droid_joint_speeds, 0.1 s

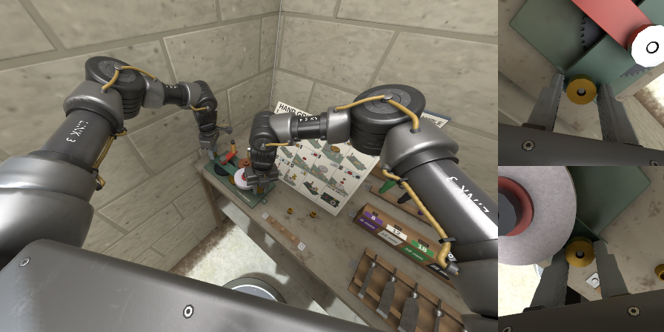R joints 96 -10 -112 83 -67 9 -21, 480 49 67, 0 0 -100, 41 -91 0, 28. L joints 99 23 -127 69 -60 19 -129, 629 293 67, 0 0 -100, -100 -4 0, 36. Torso joints 775. Base. Camera 126 16 618, 64 14 -76, 21 -98 0

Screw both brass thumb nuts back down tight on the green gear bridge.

[0.17, -0.07, -0.29, 0.03, 0.32, 0.19, -1.81, 0.61, -0.18, 0.08, 0.46, -0.06, -0.34, -0.28, 1.79, 0.61, 0.001, 0.000, 0.000, 0.00]
